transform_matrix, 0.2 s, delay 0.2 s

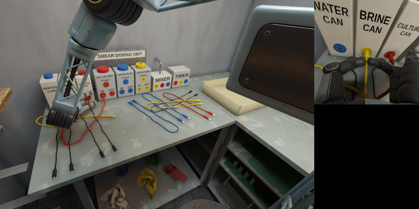R 917 261 846, 87 -32 -37, -29 -95 14, 2, tips 0 -14 157, 30 116 165, 0 11 160, -30 114 166. Camera 118 391 1332, 59 -58 -56, -67 -74 7
matrix: 0.390 -0.292 0.873 0.917 0.013 -0.947 -0.322 0.261 0.921 0.137 -0.366 0.846; gripper: 0.002; thumb: 0.000 -0.014 0.157; index: 0.030 0.116 0.165; middle: 0.000 0.011 0.160; ring: -0.030 0.114 0.166

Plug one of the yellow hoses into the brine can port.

matrix: 0.391 -0.293 0.872 0.917 0.013 -0.946 -0.324 0.259 0.920 0.138 -0.366 0.846; gripper: 0.004; thumb: 0.000 -0.019 0.157; index: 0.030 0.123 0.159; middle: 0.000 0.015 0.159; ring: -0.030 0.123 0.159
